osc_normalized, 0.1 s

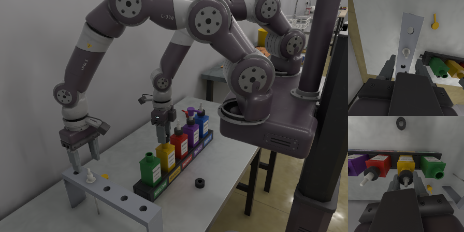R 364 136 186, 0 0 -100, -22 98 0, 37. L 439 422 230, 0 0 -100, 1 -100 0, 56. Base. Camera -121 768 688, 50 -73 -46, -83 -56 -3

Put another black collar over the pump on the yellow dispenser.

[0.000, 0.000, -0.007, 0.000, 0.000, 0.000, 0.43, 0.000, 0.000, 0.000, 0.000, 0.000, 0.000, -0.19, 0.000, 0.000, 0.000]
